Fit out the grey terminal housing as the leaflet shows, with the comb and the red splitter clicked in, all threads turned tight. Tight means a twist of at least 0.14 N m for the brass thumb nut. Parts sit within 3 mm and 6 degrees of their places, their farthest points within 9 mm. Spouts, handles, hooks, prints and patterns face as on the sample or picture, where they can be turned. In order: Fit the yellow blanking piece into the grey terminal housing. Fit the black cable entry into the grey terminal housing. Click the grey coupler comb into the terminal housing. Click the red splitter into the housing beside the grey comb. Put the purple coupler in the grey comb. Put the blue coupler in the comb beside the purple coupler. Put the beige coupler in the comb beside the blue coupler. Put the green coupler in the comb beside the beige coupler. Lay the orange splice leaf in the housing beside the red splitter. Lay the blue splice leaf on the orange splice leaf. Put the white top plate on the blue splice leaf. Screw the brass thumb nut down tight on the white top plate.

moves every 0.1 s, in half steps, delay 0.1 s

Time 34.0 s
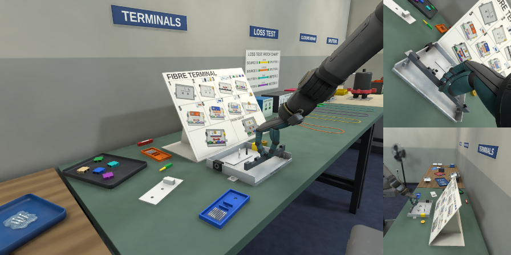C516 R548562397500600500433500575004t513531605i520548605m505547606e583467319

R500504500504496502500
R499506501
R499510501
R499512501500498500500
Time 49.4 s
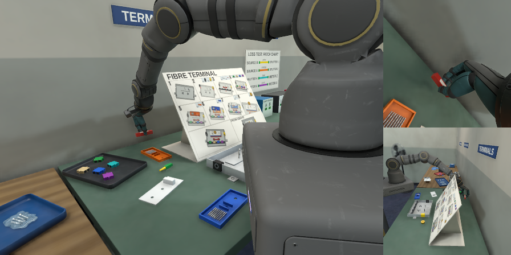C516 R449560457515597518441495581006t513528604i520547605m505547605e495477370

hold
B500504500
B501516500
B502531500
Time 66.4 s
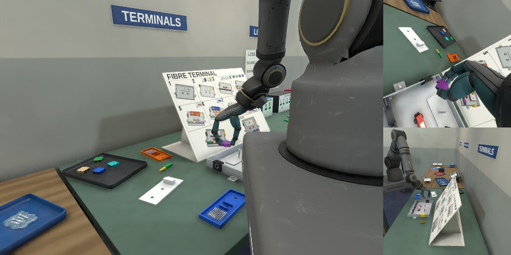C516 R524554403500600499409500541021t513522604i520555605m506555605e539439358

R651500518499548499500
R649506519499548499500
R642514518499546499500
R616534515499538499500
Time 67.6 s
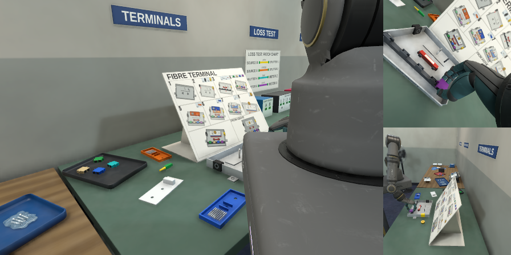C516 R561565407499600498433501574021t513522604i520555605m506555605e554448367

hold
hold
hold
R496498498
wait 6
Rt502515496
hold
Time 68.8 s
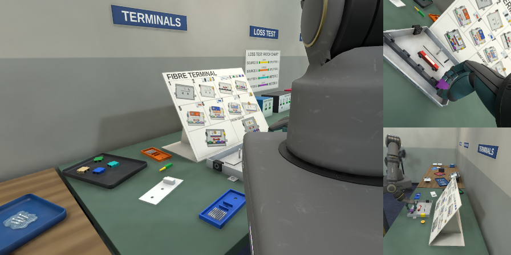C516 R561564407499600498433501574021t513522604i520555605m506555605e554448367

hold
R499500501500500503500
R498502504500498506500
R498504504500496508500
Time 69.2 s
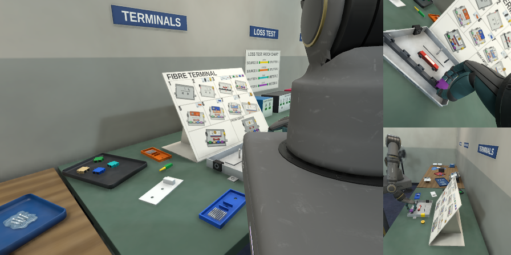C516 R561564407499600498433501574021t513521604i520555605m506555605e554448367

R497506503
R499508501
R499510501
R497512500
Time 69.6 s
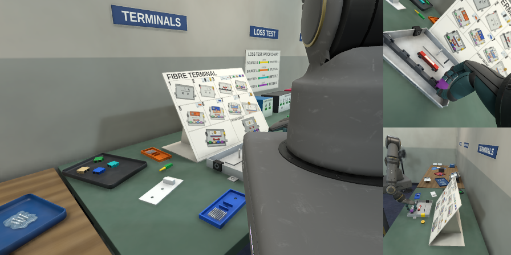C516 R560565408496600498431498573021t513521604i520555605m506555605e555450368

R497514500
R497516500
R499516501
R500514500
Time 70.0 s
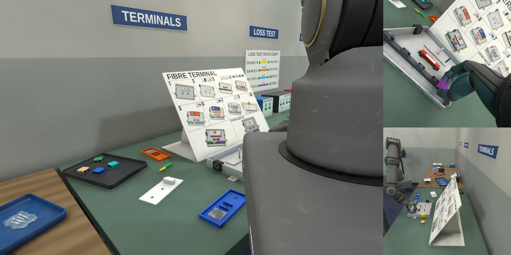C516 R560567408495600498431498573021t513521604i520555605m506555605e555451369

hold
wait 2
R499504499t501511498i500494499m499495499
R499500499t500504500i500498500m500498500
Rt500499500i500501500m500501500
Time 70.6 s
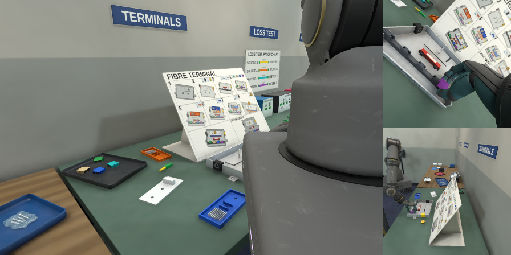C516 R560568408495600498431498573021t514521604i520555605m506555605e556452369

R499500499t500499500
Rt500498500i500502500m500502500
Rt500498500i500502500m500502500
Rt500495500i500506500m500506500
Rt500496500
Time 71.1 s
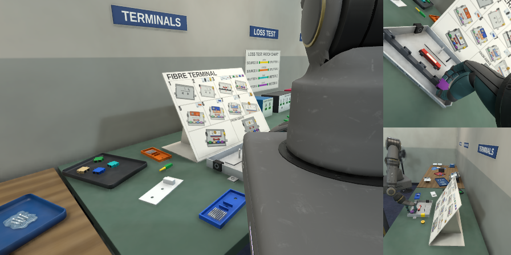C516 R560568408495600498431498573027t513519604i520558606m506558605e555452369

Rt500498500
R499496501
R499476501t499500500
R494450500t499498500i500502500m500502500
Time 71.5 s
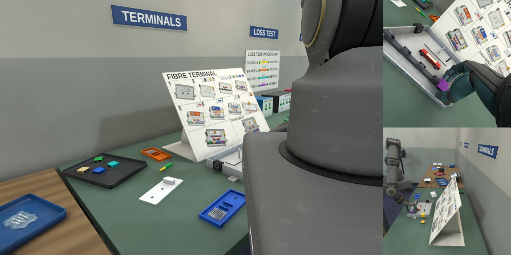C516 R560568408495600498431498573034t513516604i520563605m506562605e555452369

R472426499500504500500
R443418498500508500500i500501500
R404430497500516497500
R374452494500520497500
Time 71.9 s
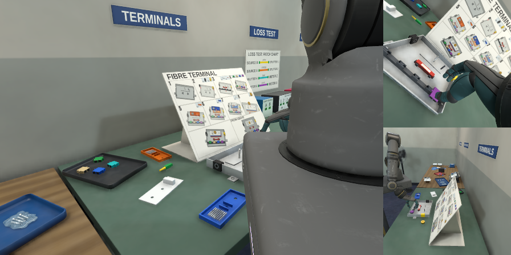C516 R556557408496600498433498574037t513514604i520564605m506564605e552445364

R355470491500524497500
R345482489500524497500
R342488489500526497500
R341490488500526497500
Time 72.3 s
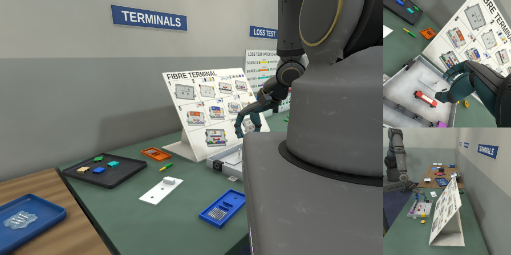C516 R534552407497600499443499582038t513514604i520564605m506564605e543436355

R342492486500526497500
R342492486500526497500
R342494489500530497500
R342496489499532499500
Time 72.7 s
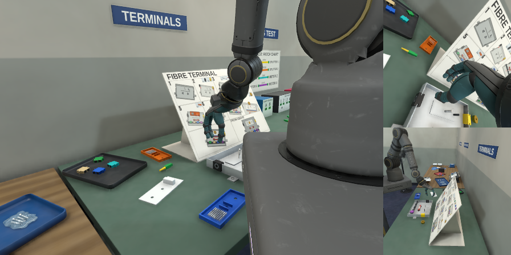C516 R510551406499600500455500589038t513514604i520564605m506564605e531434350

R341500488499536499500
R339502489500538500500
R338502490500542500500
R335502490501544501500
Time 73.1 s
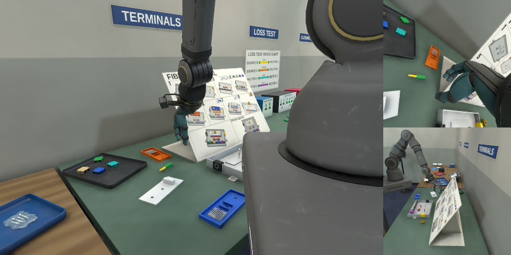C516 R487551405501600499473501596038t513514604i520564605m506564605e511438341

R332502490504546502500
R331502489504546502500
R329502487504546502500e409654402
R332504487504546502500
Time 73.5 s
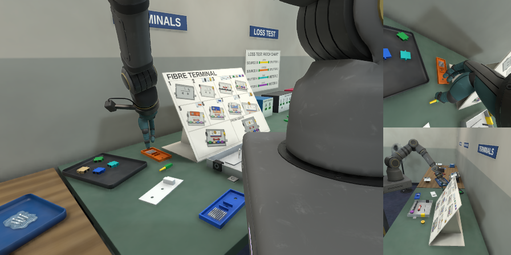C516 R462552404500600499498501600038t513514604i520564605m506564605e488455322

R338510487503548500500
R346520488503546500500
R370536490503540500500
R400552490500530500500
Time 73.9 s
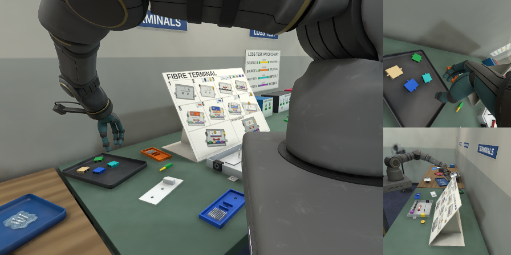C516 R436553403500600500523500597038t513514604i520564605m506564605e479478317

R439556494500520500500
R470548495
R489532497
hold
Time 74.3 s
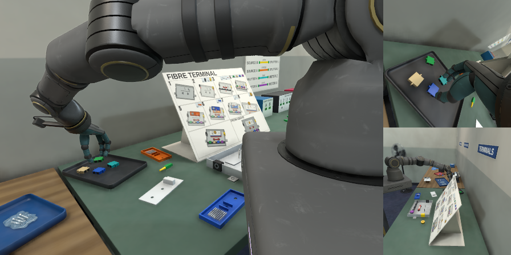C516 R427562402501600501534499594038t513514604i520564605m506564605e479492328

hold
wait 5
R501498501
hold
hold
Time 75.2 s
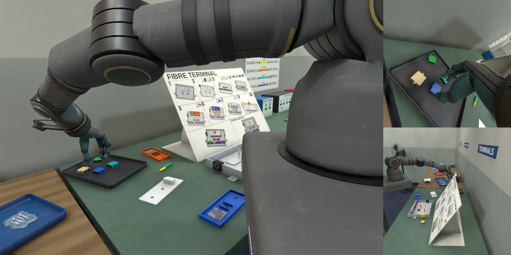C516 R427563402500600501534499594038t513514604i520564605m506564605e479494329

hold
R500512500500496500500
R501526499500492500500
R503534500
R503534500500494500500
